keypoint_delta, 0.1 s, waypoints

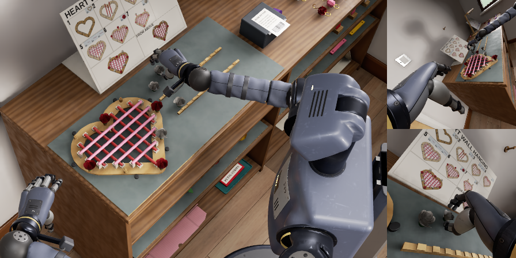R -26 1585 1301, -29 88 38, -55 -48 68, 39, tips 15 21 124, 24 74 126, 6 74 126, -10 41 66, -22 39 59. L -270 1373 684, 8 91 40, -8 40 -91, 96, tips 15 12 123, 21 -106 124, 4 -106 125, -13 -107 122, -28 -104 102. Camera 1621, 5 83 56, 100 -5 0

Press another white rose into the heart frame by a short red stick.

R500506502494495507505505494t500505500i500494500m500495500r500500500l500500500 L500500502500500498498502499
